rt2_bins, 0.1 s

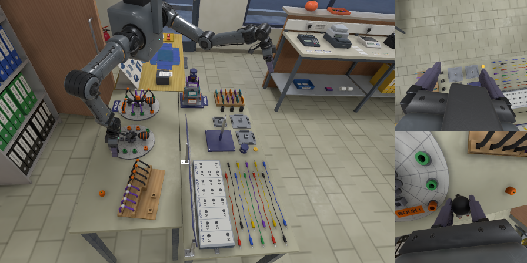R 4 -497 97, 0 -21 -98, 39 -90 20, 38. L 775 92 521, 50 6 -87, 4 -100 -5, 94. Base. Camera 581 -1140 1133, -11 68 -73, 97 24 8

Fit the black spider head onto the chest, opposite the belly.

0 121 147 128 128 128 126 254 128 128 128 128 128 128 0 128 128 128
